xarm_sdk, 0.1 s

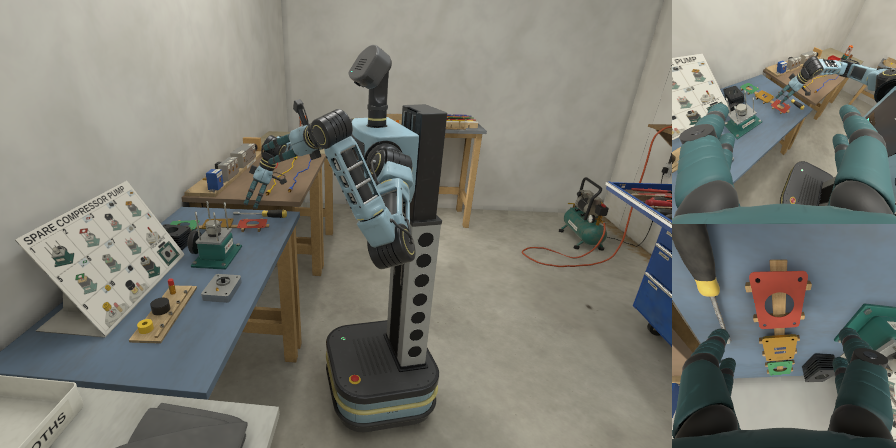R 478 -199 115, 44 5 -90, 10 99 10, 112, tips 19 -66 131, 19 66 131, -19 66 131, -19 -66 131. L 345 240 420, 33 -87 -36, -90 -41 16, 112, tips 19 66 131, 19 -66 131, -19 -66 131, -19 66 131. Base. Camera 408 1268 667, -15 -90 -42, -98 17 0
right.set_servo_cartesian([477.7, -199.4, 115.1, 173.5, 25.3, 171.4])
right.set_gripper_position(850)
right.move_thumb(18.6, -65.9, 131.1)
right.move_index(18.6, 65.8, 131.2)
right.move_middle(-18.6, 65.8, 131.2)
right.move_ring(-18.6, -65.8, 131.2)
left.set_servo_cartesian([345.1, 240.3, 419.7, 155.6, -66.7, -43.0])
left.set_gripper_position(850)
left.move_thumb(18.6, 66.1, 131.0)
left.move_index(18.6, -66.2, 131.0)
left.move_middle(-18.6, -66.2, 131.0)
left.move_ring(-18.6, 66.2, 131.0)
base.move(0.0, 0.0, 0.0)

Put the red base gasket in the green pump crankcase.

right.set_servo_cartesian([473.1, -199.7, 112.5, 174.2, 23.7, 171.5])
right.move_thumb(18.6, -65.8, 131.2)
right.move_index(18.6, 65.7, 131.2)
right.move_middle(-18.6, 65.7, 131.2)
right.move_ring(-18.6, -65.7, 131.2)
left.set_servo_cartesian([345.0, 240.2, 419.8, 155.7, -66.7, -43.1])
